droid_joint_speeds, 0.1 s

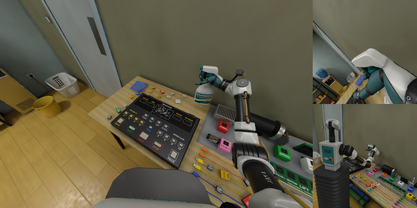R joints 36 27 82 91 -58 24, 636 -213 282, 11 98 -17, 99 -9 13, 24, tips 16 -11 122, 19 33 97, 5 24 76, -9 25 70, -18 28 76. Torso joints 399. Base. Camera 78 -1 649, 66 4 -75, 5 -100 0

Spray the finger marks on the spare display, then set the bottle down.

[-0.05, -0.10, -0.33, 0.25, 0.16, -0.44, 0.78, 0.000, 0.000, 0.000, 0.000, 0.000, 0.000, 0.000, 0.000, 0.000, 0.000, 0.000, 0.000, 0.000, 0.000, 0.000, 0.000, 0.000, 0.000, 0.00]
